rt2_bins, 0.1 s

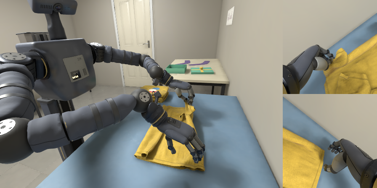R 659 -155 71, 15 0 -99, 99 0 15, 57, tips 13 11 123, 23 83 127, 3 82 126, -13 82 122, -28 84 109. L 637 153 95, 34 0 -94, -94 0 -34, 0, tips 19 -55 119, 28 -60 126, 4 -48 122, -13 -50 122, -28 -52 109. Base. Camera 690 -525 432, -38 84 -38, 92 38 -8

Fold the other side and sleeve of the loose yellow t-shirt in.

0 131 128 132 128 132 128 104 129 128 129 127 128 127 128 128 128 128 128 128 128 128 128 123 128 127 128 125 128 255 128 128 128 128 128 128 128 128 128 128 128 128 128 128 128 128 128 128
